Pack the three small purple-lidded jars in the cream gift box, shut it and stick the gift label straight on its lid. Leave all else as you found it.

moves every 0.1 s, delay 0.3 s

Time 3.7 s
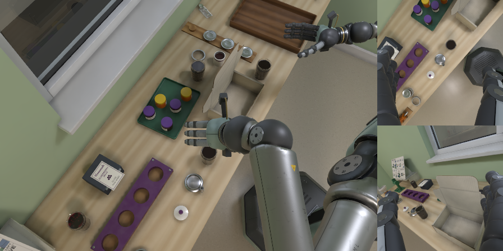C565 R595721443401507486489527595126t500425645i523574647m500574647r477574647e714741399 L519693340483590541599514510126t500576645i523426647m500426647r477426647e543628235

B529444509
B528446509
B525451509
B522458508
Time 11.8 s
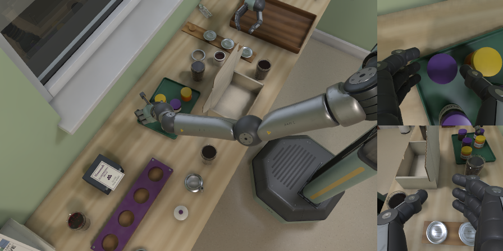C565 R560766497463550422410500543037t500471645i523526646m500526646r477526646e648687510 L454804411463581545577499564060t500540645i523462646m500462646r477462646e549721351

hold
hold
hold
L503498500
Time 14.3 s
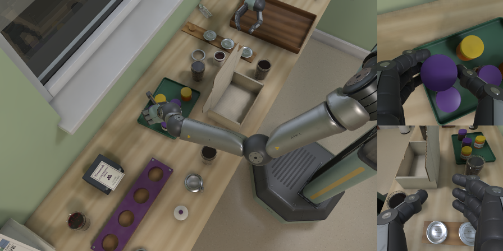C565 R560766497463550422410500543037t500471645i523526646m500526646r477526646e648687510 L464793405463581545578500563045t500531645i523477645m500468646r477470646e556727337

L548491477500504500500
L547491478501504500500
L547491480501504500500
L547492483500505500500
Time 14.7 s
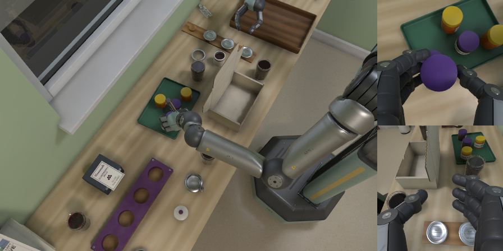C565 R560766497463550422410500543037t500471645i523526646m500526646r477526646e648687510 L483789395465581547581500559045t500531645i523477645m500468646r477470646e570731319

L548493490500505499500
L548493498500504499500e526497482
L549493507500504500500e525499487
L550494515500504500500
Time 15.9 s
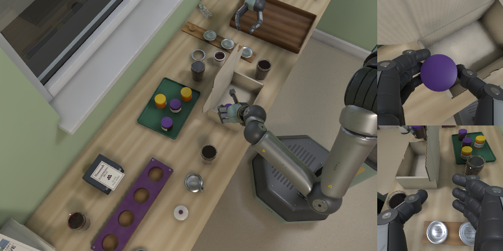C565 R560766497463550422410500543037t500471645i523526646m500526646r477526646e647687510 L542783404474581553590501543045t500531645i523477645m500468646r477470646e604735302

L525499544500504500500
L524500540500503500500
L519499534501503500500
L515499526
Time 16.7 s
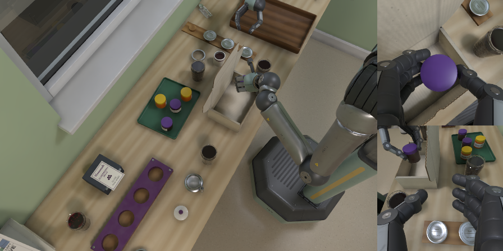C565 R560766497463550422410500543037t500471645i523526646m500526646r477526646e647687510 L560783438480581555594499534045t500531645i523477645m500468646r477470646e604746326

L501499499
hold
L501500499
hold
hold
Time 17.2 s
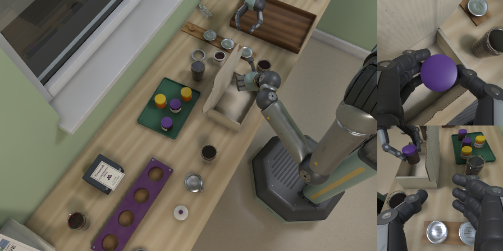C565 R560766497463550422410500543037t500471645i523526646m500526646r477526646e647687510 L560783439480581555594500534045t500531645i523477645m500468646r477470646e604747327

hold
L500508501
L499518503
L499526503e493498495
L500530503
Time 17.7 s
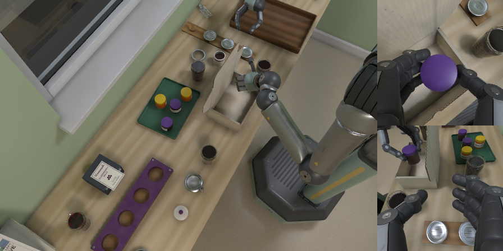C565 R560766497463550422410500543037t500471645i523526646m500526646r477526646e647687510 L560783439480581555594499534045t500531645i523477645m500468646r477470646e604747327

L500532501
L501532500
L501528499
L501522499500500501500
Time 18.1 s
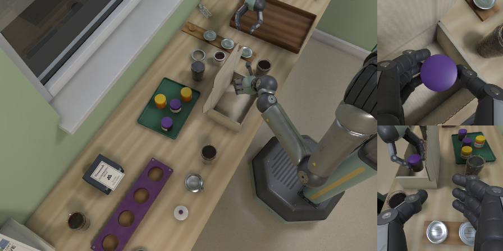C565 R560766497463550422410500543037t500471645i523526646m500526646r477526646e647687510 L560794440480581555594499534045t500531645i523477645m500468646r477470646e602746325

L501516499
L501509500
L501504500
hold
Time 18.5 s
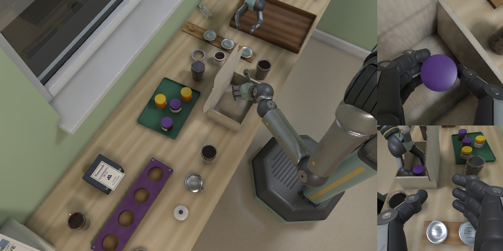C565 R560766497463550422410500543037t500471645i523526646m500526646r477526646e647687510 L560807441480581555594500534045t500531645i523477645m500468646r477470646e603746325

hold
Lt500494499m500506499r500505499
Lt500499500m500501500r500501500
Lt500501500i500499500m500499500r500499500
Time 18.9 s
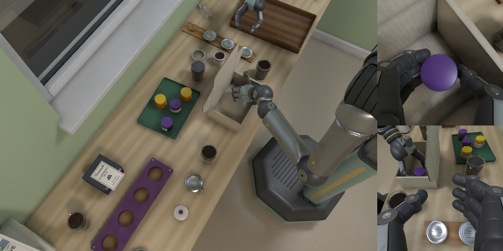C565 R560766497463550422410500543037t500471645i523526646m500526646r477526646e647687510 L560809441480581555594500534045t500531645i523477645m500468646r477470646e603746325

hold
Li500498500m500499500r500499500
Lt500501500i500498500m500499500r500499500
Lt500505500i500494500m500495500r500495500
Lt500508500i500488501m500493500r500493500
Li500489501m500495500
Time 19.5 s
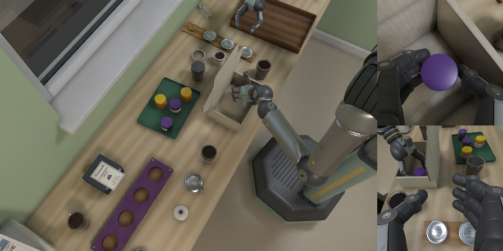C565 R560766497463550422410500543037t500471645i523526646m500526646r477526646e647687510 L560810441480581555594500534049t500533645i523476645m500466647r477468646e603746325

Lt500504500i500492501m500498500r500497500
Lt500501500m500501500
Li500498500
hold
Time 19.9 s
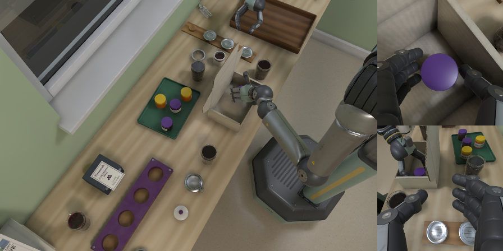C565 R560766497463550422410500543037t500471645i523526646m500526646r477526646e647687510 L560810441480581555594500534061t500539645i523465646m500460647r477462646e603746325

Li500499500m500501500
L501497499
L501494499
L500488499e495499499
L500480500
L499472497
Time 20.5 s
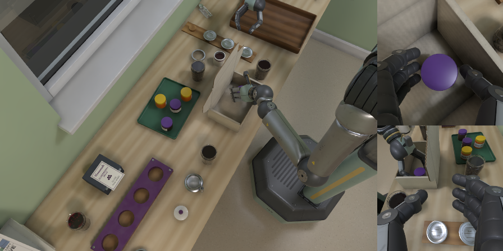C565 R560766497463550422410500543037t500471645i523526646m500526646r477526646e647687510 L560809441480581555594500534060t500540645i523463646m500462647r477462646e603746325

L497467492500499500500
L492468484500497500500
L488474475500496500500
L483480466500494500500e500492480
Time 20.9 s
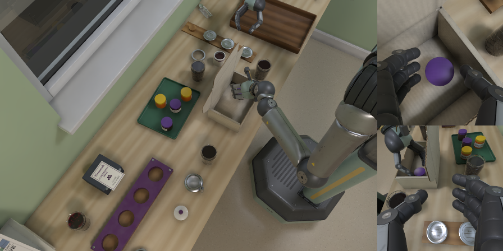C565 R560766497463550422410500543037t500471645i523526646m500526646r477526646e647687510 L559799440480581555594500534060t500540645i523463646m500462647r477462646e602745324

L478485457500492500500e499489474
L476489453500492500500e500487472
L475490452500492500500e500485472
L475490453500492500500e499483473
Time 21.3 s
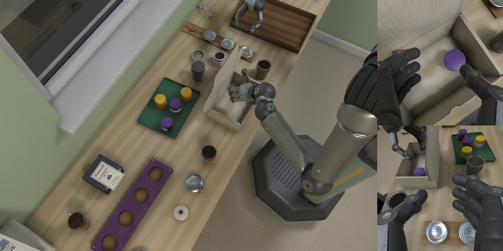C565 R560766497463550422410500543037t500471645i523526646m500526646r477526646e647687510 L553789428475581553591500542060t500540645i523463646m500462647r477462646e603743318

L475490452500491500500
L474492455500491500500
L471494460500492500500
L465498465500492500500
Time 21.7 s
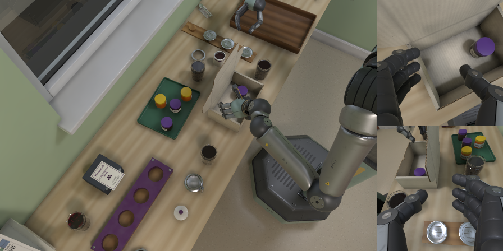C565 R560766497463550422410500543037t500471645i523526646m500526646r477526646e647687510 L542785406469581550585500553060t500540645i523463646m500462647r477462646e604736304

L460503473499491500500
L456507480499491500500
L451510484500492501500
L451511488500492501500e475503513
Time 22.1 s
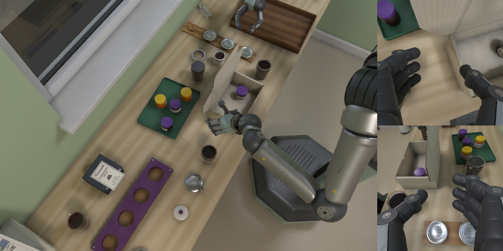C565 R560766497463550422410500543037t500471645i523526646m500526646r477526646e647688510 L528783389463581546578499563060t500540645i523463646m500462647r477462646e604730296

L450511492500491500500e472504517
L454512500500491500500e472507523
L456512509500491501500e473509529
L459511519499491501500e472509534
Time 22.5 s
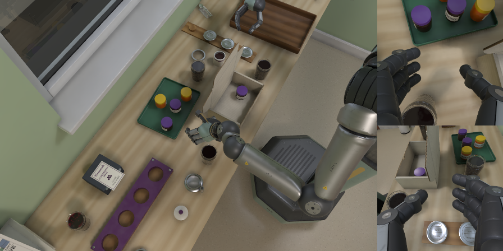C565 R560766497463550422410500543037t500471645i523526646m500526646r477526646e647688510 L506788383458581541569500572060t500540645i523463646m500462647r477462646e595731300

L463509527499492501500
L469508529500493500500
L474507527500494500500
L484504518500496501500
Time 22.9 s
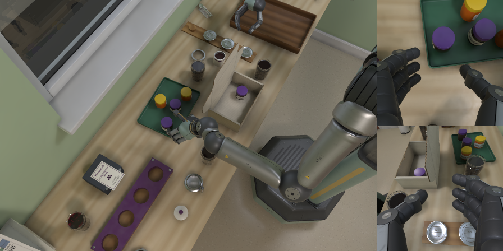C565 R560766497463550422410500543037t500471645i523526646m500526646r477526646e647687510 L486793387453581535559500581060t500540645i523463646m500462647r477462646e583734311

L494500508500498501500
hold
hold
hold
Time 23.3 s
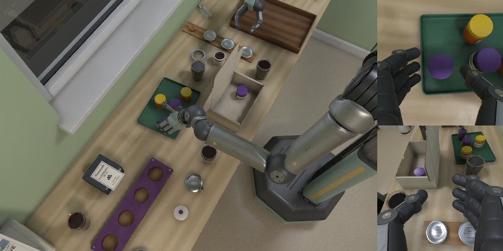C565 R560766497463550422410500543037t500471645i523526646m500526646r477526646e648687510 L476797397450581531553500585060t500540645i523463646m500462647r477462646e575736325

hold
hold
hold
L501498500
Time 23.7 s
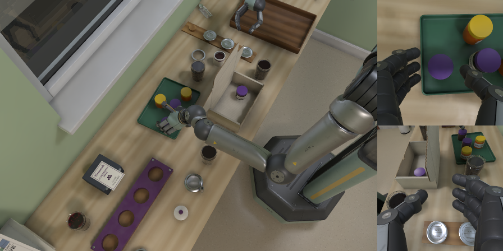C565 R560766497463550422410500543037t500471645i523526646m500526646r477526646e648687510 L476796397450581531553500585060t500540645i523463646m500462647r477462646e575736325

hold
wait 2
L500507500
L499515501
L499521501
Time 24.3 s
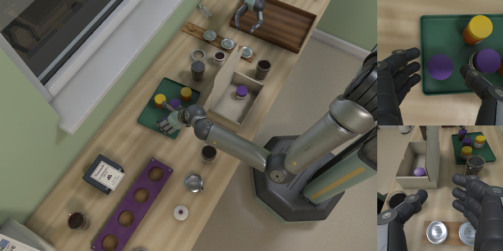C565 R560766497463550422410500543037t500471645i523526646m500526646r477526646e648687510 L476796397450581531553500585060t500540645i523463646m500462647r477462646e574736325

L498521502
L498517501
L499513501
Le495499504
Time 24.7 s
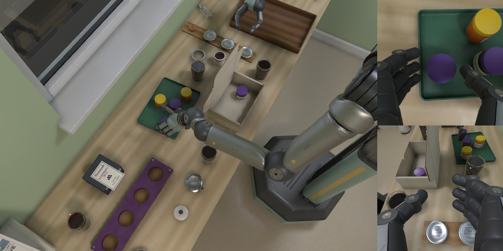C565 R560766497463550422410500543037t500471645i523526646m500526646r477526646e648687510 L475804397450581531553500585060t500540645i523463646m500462647r477462646e574737327

L501501500
hold
hold
Lt500496500i500503500m500504500r500503500
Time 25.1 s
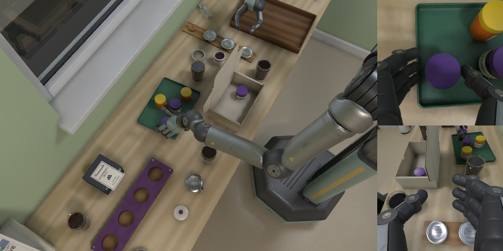C565 R560766497463550422410500543037t500471645i523526646m500526646r477526646e648687510 L474808398450581531553500585060t500540645i523463646m500462647r477462646e573737329

Lt500495500i500505500m500507500r500507500
Lt500495500m500505500r500510500
Lt500501500i500505500m500505500r500505500
L501499500t500501500i500505500m500505500r500504500
Li500505500r500503500
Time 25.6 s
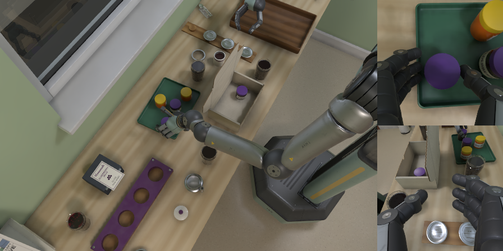C565 R560766497463550422410500543037t500471645i523526646m500526646r477526646e648687510 L474808398450581531553500585053t500537645i523466646m500466647r477465646e573737329

Lt500495500i500501500m500501500r500502500
Lt500489498i500502499m500503499r500503499
Lt500484497i500504499m500506499r500505499
Lm500508498r500505499
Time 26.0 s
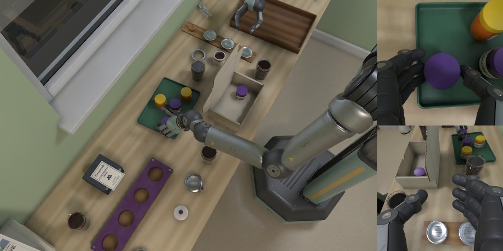C565 R560766497463550422410500543037t500471645i523526646m500526646r477526646e648687510 L474809398450581531553500585050t500537645i523471646m500470647r477471646e573737329

L502493499t500487497i500505499m500512498r500508499
L504484498t500487497i500504499m500513497r500509498
L507475496
L511469494500499500500i500502500
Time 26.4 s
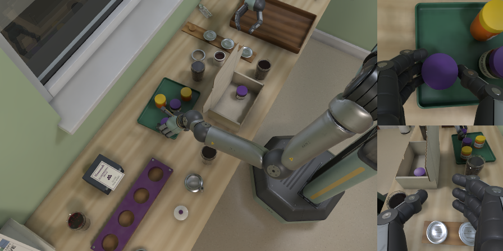C565 R560766497463550422410500543037t500471645i523526646m500526646r477526646e648687510 L474808398450581531553500585046t500532644i523474646m500468647r477471646e573737329

L517468489500498500500
L525470484500498500500e515499478
L533476479500497500500e521499474
L539479474500496500500e529499472
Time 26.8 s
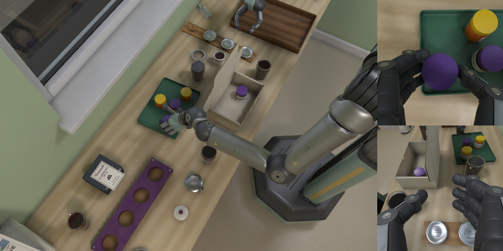C565 R560766497463550422410500543037t500471645i523526646m500526646r477526646e648687510 L477798396450581531552500586046t500532644i523477645m500469647r477472646e575737325

L543483476500495500500e534500474
L545484481500494500500e534499478
L546486491500494500500
L546488503500495500500
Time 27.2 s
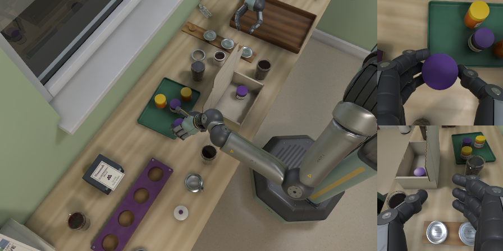C565 R560766497463550422410500543037t500471645i523526646m500526646r477526646e648687510 L492788386448581528547500588046t500532644i523477645m500469647r477472646e586737313

L547491513500495500500e529504497
L548491522500495500500e519501496
L544492525500495500500
L535495522500496500500
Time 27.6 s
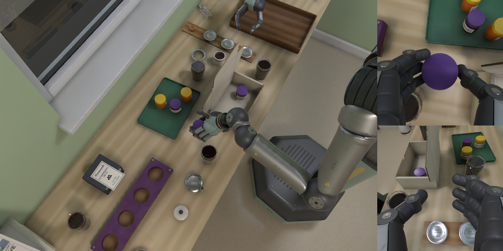C565 R560766497463550422410500543037t500471645i523526646m500526646r477526646e647687510 L512782384446581524540500592046t500532644i523477645m500469647r477472646e601736305

L527497519500497500500
L524497519501497500500e444481500
L522498521501497500500e438481513
L520499522500497499500e438483524
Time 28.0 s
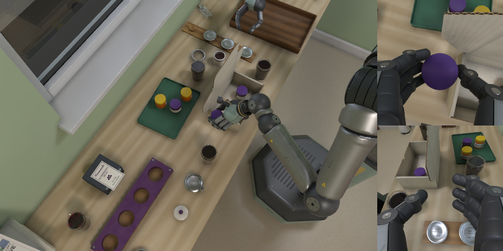C565 R560766497463550422410500543037t500471645i523526646m500526646r477526646e647688510 L529780394445581520534500594046t500532644i523477645m500469647r477472646e600733300

L518500523500497499500
L518502528500496499500
L518503538500496500500
L515503545500496500500
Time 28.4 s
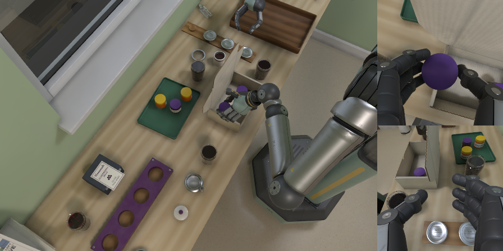C565 R560766497463550422410500543037t500471645i523526646m500526646r477526646e647687510 L536779403443581517529500596046t500532644i523477645m500469647r477472646e572723304

L515504550500496499500e493520560
L514504547500496499500e498518559
L511502541500496500500e502514550
L509502530500497500500
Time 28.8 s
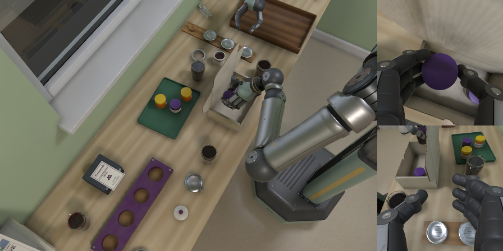C565 R560766497463550422410500543037t500471645i523526646m500526646r477526646e648687510 L541781419443581513522500597046t500532644i523477645m500469647r477472646e556722323

L505500514
L502499503
hold
hold
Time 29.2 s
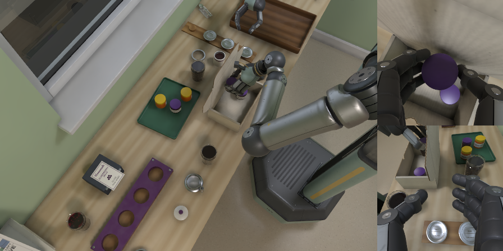C565 R560766497463550422410500543037t500471645i523526646m500526646r477526646e648687510 L545783436442581510517500598046t500532644i523477645m500469647r477472646e555727344

hold
L501508499
L502517499
L502525499e510509506
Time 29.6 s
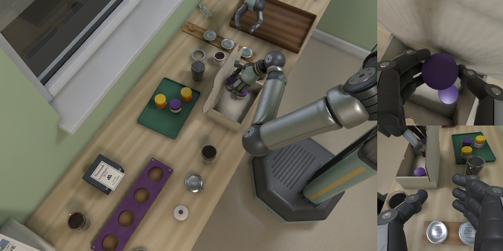C565 R560766497463550422410500543037t500471645i523526646m500526646r477526646e648687510 L545783436442581510518500598046t500532644i523477645m500469647r477472646e556728345

L502529499e515513507
L502532499e521517504
L502531499e524518501
L502526499
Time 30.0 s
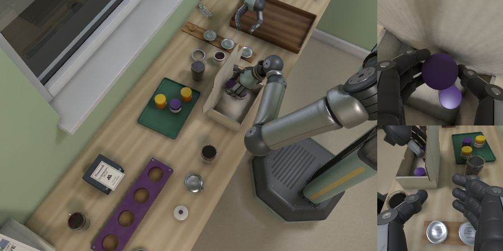C565 R560766497463550422410500543037t500471645i523526646m500526646r477526646e648687510 L545792436442581510518500598046t500532644i523477645m500469647r477472646e558730346

L501521499
L501515499
L501509499
hold
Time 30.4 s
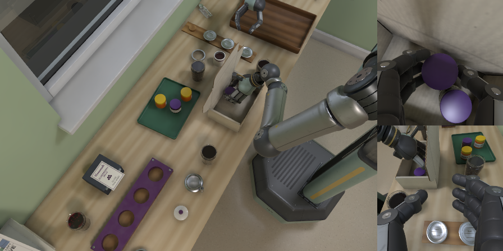C565 R560766497463550422410500543037t500471645i523526646m500526646r477526646e648687510 L545805436442581510518500598046t500532644i523477645m500469647r477472646e566736347

L501500500
L502499500
hold
Lt500490498m500510498r500507499
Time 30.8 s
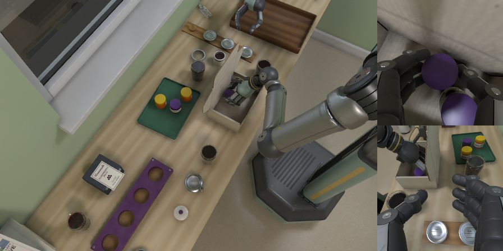C565 R560766497463550422410500543037t500471645i523526646m500526646r477526646e648687510 L545809436442581510518500598046t500532644i523477645m500469647r477472646e570738347

Lt500497500m500503500r500502500
Lt500501500i500499500m500499500r500499500
hold
Li500498500m500499500r500499500
Lt500501500i500498500m500499500r500499500
